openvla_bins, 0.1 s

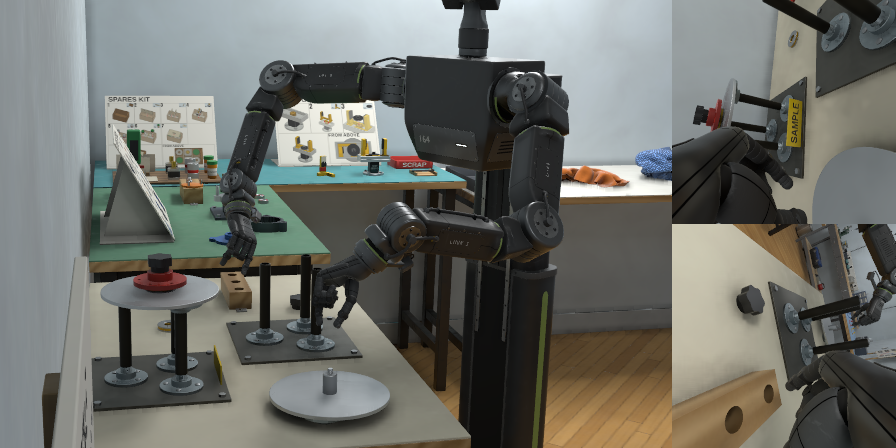R -232 95 2190, -39 92 -9, 60 18 -78, 54, tips 12 -6 104, 13 85 105, 5 36 62, -9 34 55, -18 33 50. L -12 164 1646, -23 95 -22, 89 12 -43, 11, tips 12 -23 104, 13 -56 106, 5 -36 61, -8 -33 55, -18 -33 49. Base. Camera 649, 2 -98 -21

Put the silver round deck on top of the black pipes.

128 128 128 128 128 128 170 128 128 128 128 128 128 128 128 128 128 128 128 128 128 128 129 138 123 128 126 128 116 128 128 128 128 128 128 128 128 128 128 128 128 128 128 128 128 128 128
